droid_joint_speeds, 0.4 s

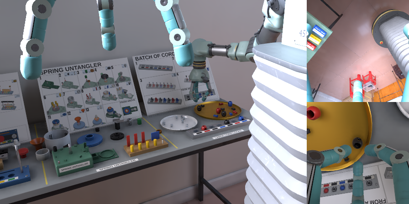R joints -25 49 48 70 86 -110 19, 146 -721 69, 0 1 -100, 87 -49 0, 25, tips 0 -21 146, 18 10 146, -18 11 146. L joints 122 37 -109 80 -105 118 -90, 538 260 497, 0 0 -100, 0 -100 0, 142, tips 0 82 147, 71 -41 147, -71 -41 147. Torso joints 471. Base. Camera 536 581 553, -12 -93 -34, -99 15 -5

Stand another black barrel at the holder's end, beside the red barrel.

[0.04, -0.01, -0.04, -0.06, -0.05, 0.05, -0.10, 0.82, 0.000, 0.000, 0.000, 0.000, 0.000, 0.000, 0.000, 0.000, 0.000, 0.00, -0.01, 0.00, -0.01, 0.00, 0.00, 0.00, 0.00, 0.000, 0.000, 0.000, 0.000, 0.000, 0.000, 0.000, 0.000, 0.000, 0.000, 0.000, 0.000, 0.000]
